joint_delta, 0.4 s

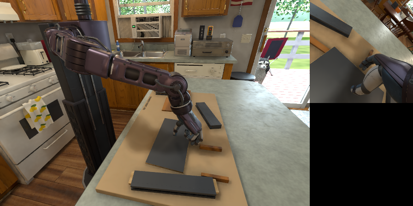R joints 87 28 -109 57 92 -53 22, 625 -171 47, -30 -6 -95, 94 16 -30, 53, tips 13 7 105, 20 72 105, 5 72 106, -8 34 55, -18 33 50. Torso joints 767. Base. Camera 730 -560 400, -43 77 -48, 88 47 -3

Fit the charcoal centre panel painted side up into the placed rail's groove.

R494498501494500503496499t500500500i500501500m500500500r500500500l501500500 B500500500
